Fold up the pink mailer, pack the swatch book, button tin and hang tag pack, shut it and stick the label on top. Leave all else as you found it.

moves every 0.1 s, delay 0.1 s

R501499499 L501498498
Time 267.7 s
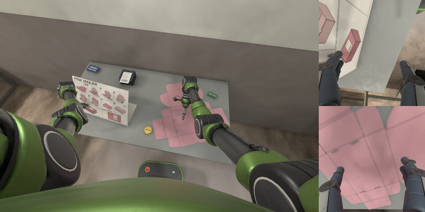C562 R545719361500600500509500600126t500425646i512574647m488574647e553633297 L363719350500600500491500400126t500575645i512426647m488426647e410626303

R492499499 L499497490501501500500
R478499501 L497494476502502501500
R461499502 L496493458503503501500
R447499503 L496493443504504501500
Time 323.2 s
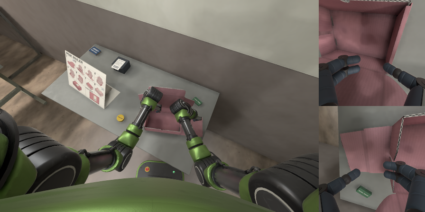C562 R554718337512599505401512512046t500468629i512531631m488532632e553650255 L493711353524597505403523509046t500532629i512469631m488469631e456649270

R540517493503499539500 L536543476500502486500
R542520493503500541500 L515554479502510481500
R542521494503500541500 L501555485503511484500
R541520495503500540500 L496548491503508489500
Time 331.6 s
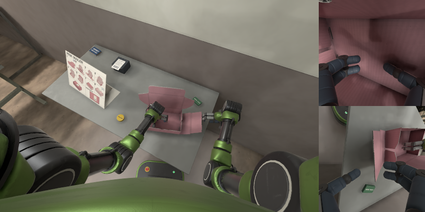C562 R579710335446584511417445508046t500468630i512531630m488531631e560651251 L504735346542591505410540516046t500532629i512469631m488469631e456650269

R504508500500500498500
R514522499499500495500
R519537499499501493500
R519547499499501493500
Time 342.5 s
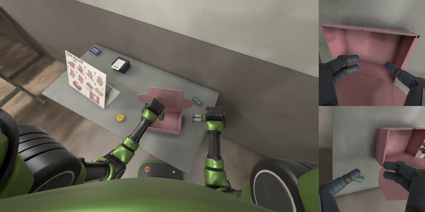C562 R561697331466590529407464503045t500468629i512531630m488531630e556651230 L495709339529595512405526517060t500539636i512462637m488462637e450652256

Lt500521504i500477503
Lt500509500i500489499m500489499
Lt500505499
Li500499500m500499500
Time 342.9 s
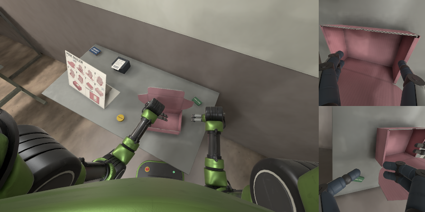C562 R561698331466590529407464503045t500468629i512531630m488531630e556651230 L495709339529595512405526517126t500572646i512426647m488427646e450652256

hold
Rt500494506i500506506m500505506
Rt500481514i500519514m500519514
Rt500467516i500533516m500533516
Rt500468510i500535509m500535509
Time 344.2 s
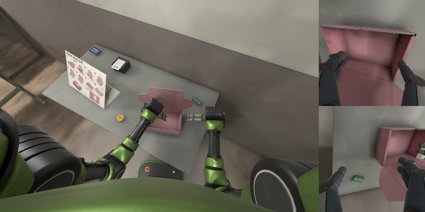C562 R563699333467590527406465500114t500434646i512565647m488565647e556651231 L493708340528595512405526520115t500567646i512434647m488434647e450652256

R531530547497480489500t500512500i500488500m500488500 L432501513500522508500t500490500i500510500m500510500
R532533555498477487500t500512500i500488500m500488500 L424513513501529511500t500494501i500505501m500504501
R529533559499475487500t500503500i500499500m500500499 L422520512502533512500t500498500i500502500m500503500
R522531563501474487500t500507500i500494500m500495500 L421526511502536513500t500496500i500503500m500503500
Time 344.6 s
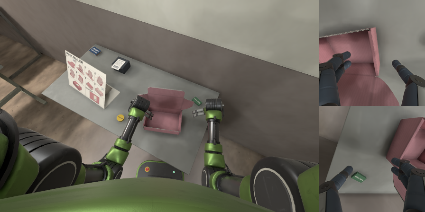C562 R572709348473595518405476479086t500448646i512551647m488552647e558652246 L471709345522597506412518543095t500556646i512444647m488444647e447652252

R514529567503474488500t500503500i500496500 L421527510502537513500t500486500i500511500m500511500
R507526569506474489500t500504500 L421529510502536512500t500499500i500501500m500501500
R502523569509475490500t500506500i500496500m500495500 L423528510502535512500i500499500
R499518561510479493500t500515499i500489500m500489500 L431525509502530511500
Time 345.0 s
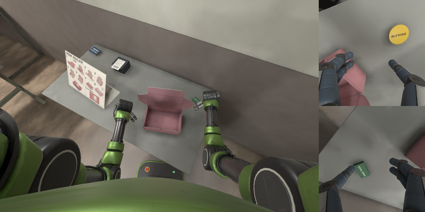C562 R577719370480597513413489451079t500451646i512548647m488548647e561648267 L445718348511599500435507576084t500550646i512449647m488449647e447652249

R497513550510483495500t500503500i500497500m500497500 L443520507502525509500
R497507532507489497500t500495500i500502500m500502500 L463513504502516506500
hold
Rm500503500
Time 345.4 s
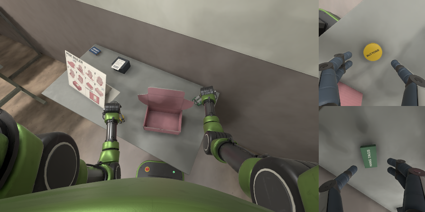C562 R577723385483597519423499436072t500455646i512544647m488545647e562643281 L428724350502600500457501590090t500554646i512447647m488447647e447652250

hold
hold
L500500499
hold
hold
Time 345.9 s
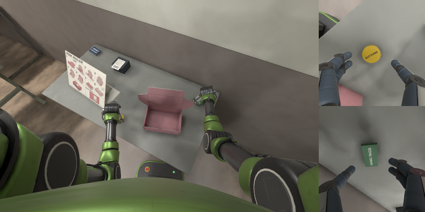C562 R577724386483597520424500435077t500452646i512546647m488546647e562642282 L427724350501600500458500591090t500554646i512447647m488447647e447652250

R500498500 L500500500
hold
hold
hold
hold
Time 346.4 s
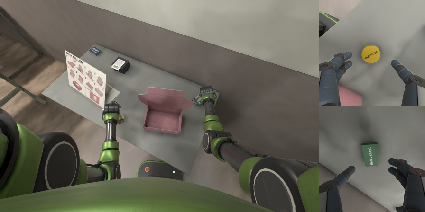C562 R577723387483597520424500435077t500452646i512546647m488546647e562642282 L427725351501600500458500591090t500554646i512447647m488447647e447652250

R501507500t500505500i500495500m500495500 L499505499500500501500t500496500i500503500m500504500
R502514500 L499511498
R502521499t500505500i500495500m500495500 L499519498i500504500
R502524499t500505500i500495500m500495500 L500522499t500496500i500504500m500504500
R501523499t500505500i500495500m500495500 L500522499i500504500m500504500
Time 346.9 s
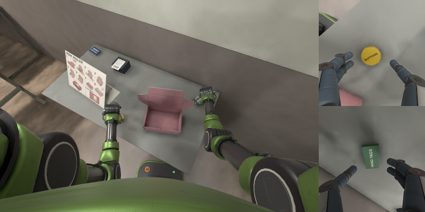C562 R577727387483597520424500435068t500457646i512542647m488542647e563641285 L427728350500600500458500591084t500551646i512449647m488450647e447652251

R500517499t500505500i500495500m500495500 L500517499t500496500i500504500m500504500
R500510499t500505500i500495500m500495500 L500511498t500496500i500504500m500504500
Rt500505500i500495500m500495500 Lt500496500i500504500m500504500
Rt500505500i500495500m500495500 Lt500496500i500504500m500504500
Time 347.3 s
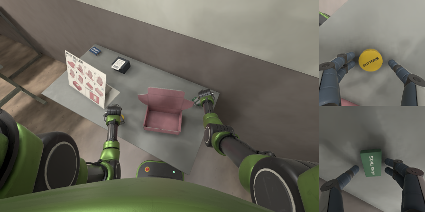C562 R577734387483597519424500435057t500462646i512536647m488537647e563639288 L427734350500600500458500591075t500547646i512454647m488454647e447652252

Rt500505500i500495500m500495500 Lt500496500i500504500m500505500
Rt500505500i500495500m500495500 Lt500496500i500504500m500505500
Rt500505500i500495500m500495500 Lt500496500i500505500m500505500
Rt500505500i500495500m500495500 Lt500495500i500505500m500505500
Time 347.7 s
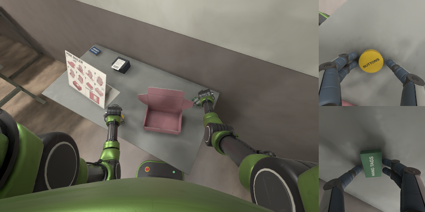C562 R577734387483597520424500435046t500468646i512531647m488531647e563638289 L427735350500600500458500591066t500542646i512458647m488459647e447652253

Rt500505500i500495500m500495500 Lt500495500i500505500m500505500
Rt500501500i500495500m500499500 Lt500495500i500505500m500505500
Rt500505499i500497499m500496499 Lt500495500i500505500m500505500
Rt500510497i500493498m500492498 Lt500495500i500506500m500505500
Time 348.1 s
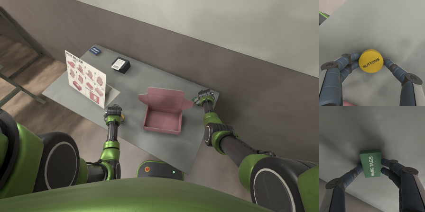C562 R577734387483597520424500435039t500471646i512528647m488528647e563638289 L427735350500600500458500591055t500536646i512464647m488465647e447652252

Rt500515495i500490497m500489497 Lt500494500i500506500m500506500
R500492498 L500495500t500498499i500501499m500501499
R500477498i500489497m500489497 L500488500t500494498i500504499m500505499
R497466488501501500500t500512497 L500481499t500488497i500508498m500508498
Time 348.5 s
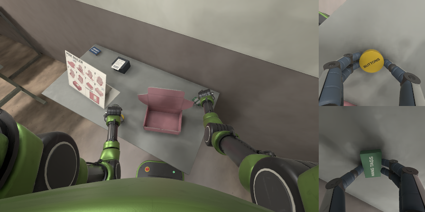C562 R577734387483597519424500435037t500474645i512528647m488527647e563639289 L427734350500600500458500591050t500534646i512467647m488467647e447652252

R494462471501503502500m500488497 L500477498t500485497i500511498m500511498
R490466451500504505500 L501475498t500487497m500512498
R487470437499505507500 L504475499t500487497i500512498
R485473429497505507500 L509476500
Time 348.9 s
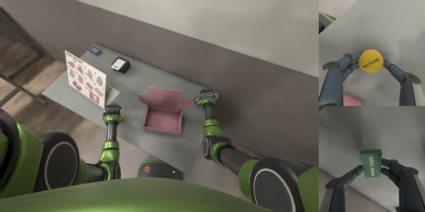C562 R576723379482596521422499437036t500474645i512527646m488527647e561646274 L427728350500600500458500591048t500532645i512467647m488467647e447652250

R484474426496504507500 L514477500
R479474428496505507500 L518478500
R469475433496508506500 L521480500
R455479444496513504500 L522480499
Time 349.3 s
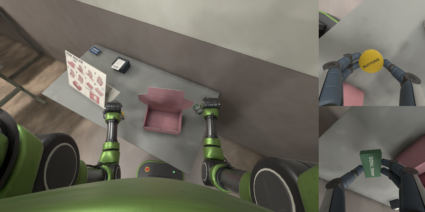C562 R571714357476595519419491442036t500473645i512527646m488527647e558651251 L431720351500600500458500591047t500532645i512468647m488467647e447652249

R440485460497518501500 L523480499
R429491477498522498500 L521480500
R423496492499524496500 L518479501
R420499501500525495500 L505482502
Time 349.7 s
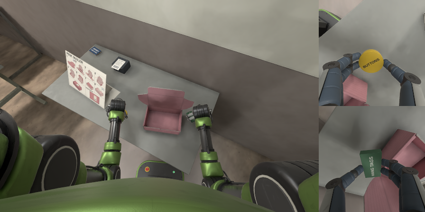C562 R553709342477595520411487457036t500473645i512527646m488527647e557652238 L438714351500600500458499591047t500532645i512468647m488467647e447652249

R419501505501526495500 L486488503
R418501505501526494500 L477493502
R418500505500526494500 L481497501
R422504504500525494500
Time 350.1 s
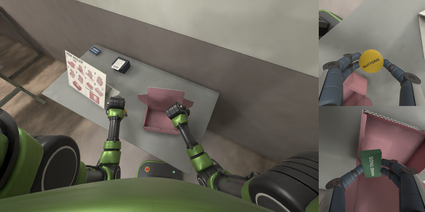C562 R527709343490596525401493485036t500473645i512527646m488527647e554651248 L436709352500600500458500591047t500532645i512468647m488467647e447652249

R429511504500522495500 L497499499
R446523502500517496500
R468536501
R487546500
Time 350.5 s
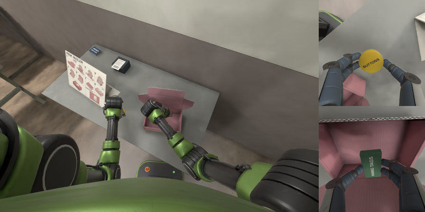C562 R504713344503596526401500511036t500473645i512527646m488527647e539647265 L434709352500600500458500591047t500532645i512468647m488467647e448652249

R497549499
R500543499
R501534499
R501522499500500501500
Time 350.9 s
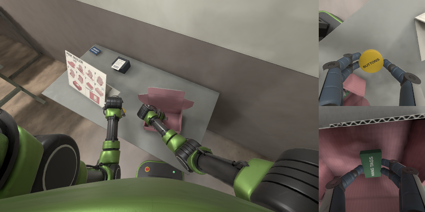C562 R501728345505596526401501514036t500473645i512527646m488527647e533644271 L434709352500600500458500591047t500532645i512468647m488467647e448652249

R500511499
hold
R501501498
hold
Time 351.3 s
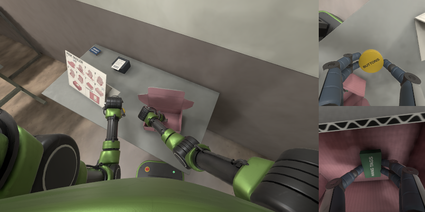C562 R501733345504596526401500514036t500473645i512527646m488527647e531642273 L434709352500600500458500591047t500532645i512468647m488467647e448652249

hold
hold
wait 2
L501498499
hold
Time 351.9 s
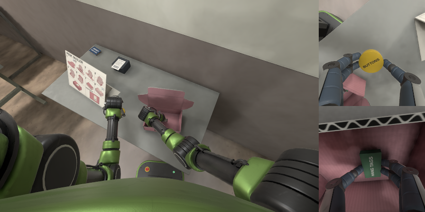C562 R501733345504596526401500514036t500473645i512527646m488527646e531642273 L434709352500600500458500591047t500532645i512468647m488467647e448652249

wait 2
Rt500510498i500493499m500492498
R501497499t500503499i500497499m500497499
R501484499t500499500i500501500m500501500
R501467499t500498500i500502500m500502500 L504499499
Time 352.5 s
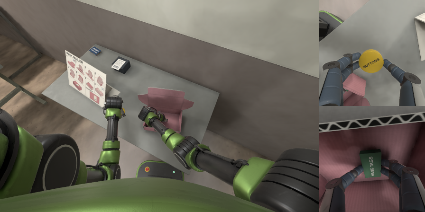C562 R501733345504597526401500514038t500472645i512528646m488527647e531642273 L434709352500600500458500591047t500532645i512468647m488467647e448652249

R501450498t500497500i500503500m500503500 L516499496501503500500
R503441498t500497500i500504500m500504500 L533498492502506500500
R515439499502498501500t500497500i500503500 L551497488503509499500
R529441500505496503500 L564497486503511499500
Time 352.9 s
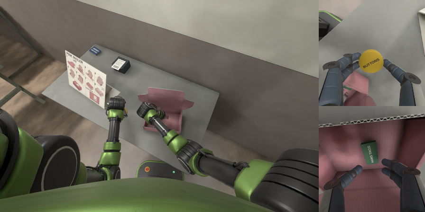C562 R501718345504596526401500514045t500469645i512531646m488531647e535645268 L441709350500600501461499592047t500532645i512468647m488467647e448652247

R547446502508494506500t500498500 L572497485504513498500
R561451503510492507500 L575497485505513497500
R570454504512491508500 L576497484506512496500
R573455504512490508500 L575497484506512496500
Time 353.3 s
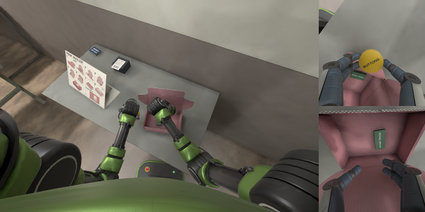C562 R515700346495594534401492507048t500467645i512532646m488532647e546650258 L464708346502600506475495597047t500532645i512468647m488467647e445651243

R574455504513490508500 L574498487505511496500
R573455504513490508500 L567502492502511498500
R572456507512490507500 L541513504495507502500
R569458514511489504500 L513525515490504507500
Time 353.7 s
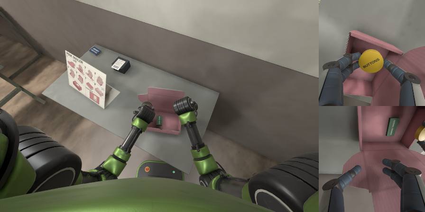C562 R539686349481587545402482493048t500467645i512532646m488532647e557652243 L487708343506599510487491599047t500532645i512468647m488467647e443651244

R557467533506486497500 L497538516490501507500
R544477552501483488500 L494546510
R528487569495481481500 L496549504
R517493576490481478500 L498546501
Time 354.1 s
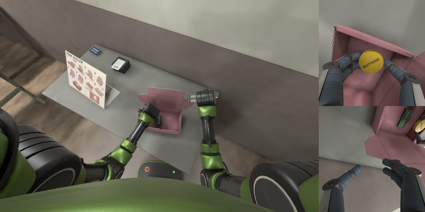C562 R557676361476586546404486476048t500467645i512532646m488532647e556652245 L487721347499600500489500599047t500532645i512468647m488468647e448652254

R510495570485484481500 L499537499
R507494558483488486500 L499527498
R505494536487493492500 L500515498
R503495517
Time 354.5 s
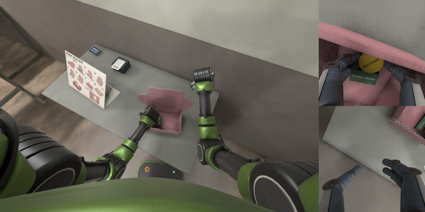C562 R561675382488595527408500460048t500467645i512532646m488532647e556646273 L487733347499600500489500599047t500532645i512468647m488468647e450651256

R501497504498499498500
hold
hold
hold
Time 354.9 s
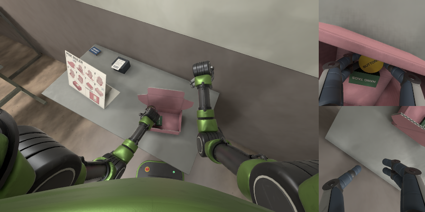C562 R562674385490597524409500458048t500467645i512532646m488532647e555643281 L487734347499600500489500599047t500532645i512468647m488468647e450651257

hold
L499500500
L499500500
hold
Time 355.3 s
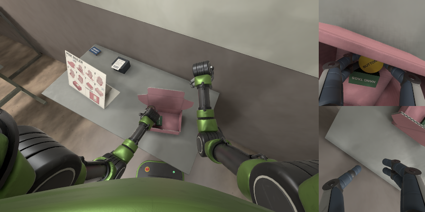C562 R562674385490597524409501458048t500467645i512532646m488532647e555643281 L487734347499600500489500599047t500532645i512468647m488468647e450651257

hold
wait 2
L499499500t500494499i500506499m500506499
L499496499t500501500i500501500m500501500
L499484499t500501500i500498500m500498500
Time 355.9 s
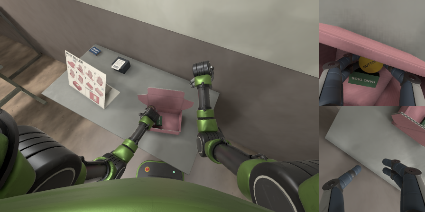C562 R562674385490597524409501458048t500467645i512532646m488532647e555643281 L487734347499600500489500599048t500533645i512467647m488467647e450651257

L500469499t500502500i500497500m500497500
L501455499t500503500i500496500m500496500
L499447498i500496500m500496500
L493445493t500503500i500498500m500498500
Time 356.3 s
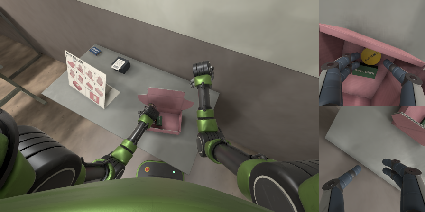C562 R562674385490597524409501458048t500467645i512532646m488532647e555643281 L487724347499600500489500599055t500536645i512464647m488464647e449652255

L484448486
L470458474
L457468463
L448475456
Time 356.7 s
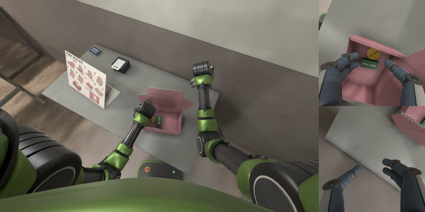C562 R561674385490597524409500458048t500467645i512532646m488532647e555643280 L481708342499600500489500599058t500538645i512463647m488463647e445652248

L447478455
L453482460
L462485467
L476491479
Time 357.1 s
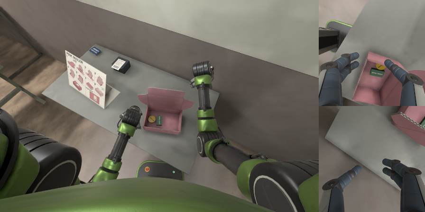C562 R562674385490597524409501458048t500467645i512532646m488532647e555643281 L464701329500600500489499599058t500538645i512463647m488463647e440649231

hold
L496498496
hold
R500499499
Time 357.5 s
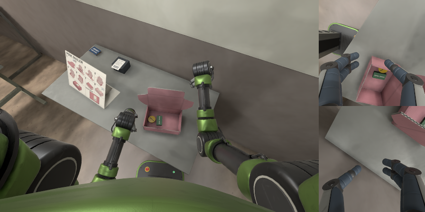C562 R562674385490597524409501458048t500467645i512532646m488532647e555643281 L460699325499600500489500599058t500538645i512463647m488463647e440647224

hold
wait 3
L501500498
hold
hold
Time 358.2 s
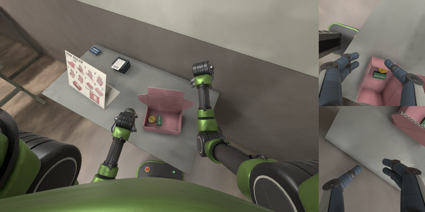C562 R562674385490597524409501458048t500467645i512532646m488532647e555643281 L460699325499600500489500599058t500538645i512463647m488463647e439647224

L500499499
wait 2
B501501500
B503504501
B505508502
